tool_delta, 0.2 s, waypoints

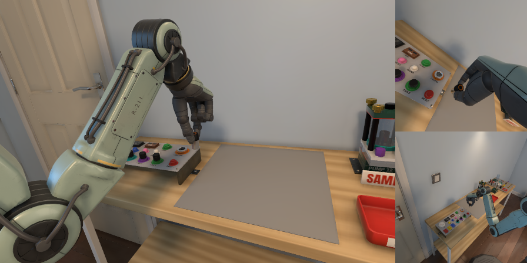R -34 205 531, 0 100 -1, 42 1 91, 9, tips 20 36 148, 22 74 150, 8 54 76, -13 52 68. Camera 333, -4 35 93, 99 12 0

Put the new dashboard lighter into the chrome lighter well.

R540523500499500500491t501513497i501489497m500499501r500499500
